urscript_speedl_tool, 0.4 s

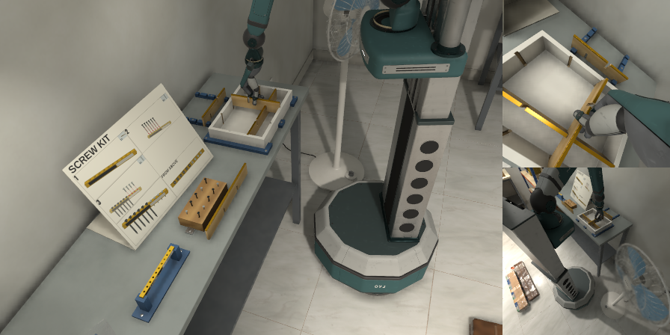R -42 925 1299, 47 84 -28, -74 55 39, 0, tips 40 60 114, 19 43 117, 5 43 114. Base. Camera 1837, -6 70 71, 100 8 0

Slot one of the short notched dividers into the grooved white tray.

speedl(in_tool([-0.002, 0.014, 0.020, 0.00, 0.00, 0.00]), a=5)
rq_move(255)
set_thumb([0.000, 0.000, 0.000])
set_index([0.000, 0.000, 0.000])
set_middle([0.000, 0.000, 0.000])
set_base([0.000, 0.000, 0.000])
